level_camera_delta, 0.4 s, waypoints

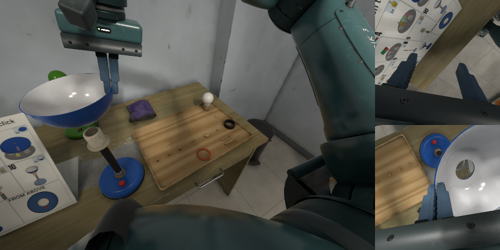R -158 153 266, -23 97 -8, -90 -24 -35, 3. L -465 202 112, -1 100 1, 80 1 -60, 64. Base. Head -22 45. Camera 502, 0 71 71, 100 0 0

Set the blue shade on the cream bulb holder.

R493537493499500501501 L500500501
